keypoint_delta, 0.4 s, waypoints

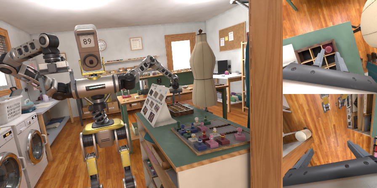R -376 62 726, 0 100 0, 97 0 23, 110. L 294 348 1519, 9 94 33, 96 0 -28, 34. Base. Camera 447, -2 17 98, 99 12 0

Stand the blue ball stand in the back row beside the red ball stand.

R500500500 L505480368498505479500505485 B500500500
